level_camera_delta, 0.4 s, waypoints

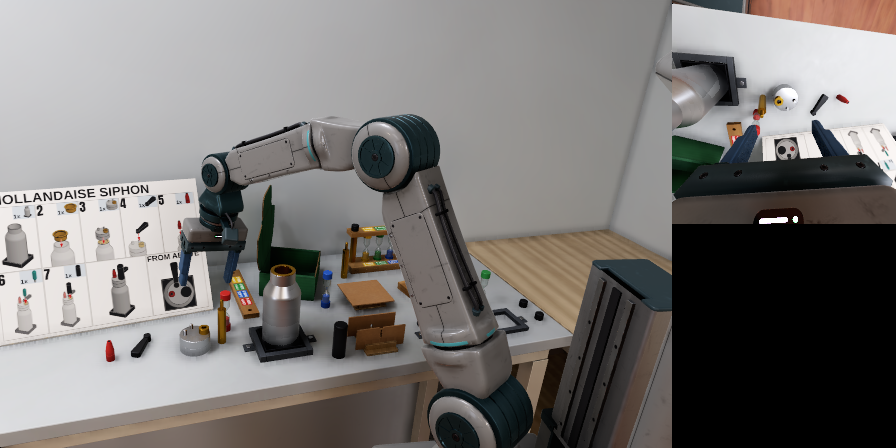R -213 528 978, -19 98 8, -86 -13 -49, 78. Base. Camera 689, 3 38 93, 100 -7 0

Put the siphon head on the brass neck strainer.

R477557496507401482500 B500500500
